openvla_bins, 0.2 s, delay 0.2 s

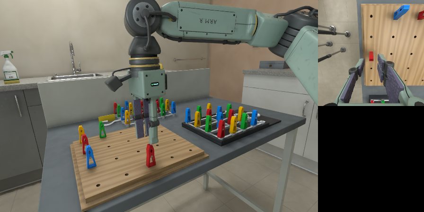R -25 63 407, 4 96 28, -50 -22 84, 34. Camera 281, -4 -96 -27

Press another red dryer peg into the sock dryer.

129 141 132 128 128 128 73
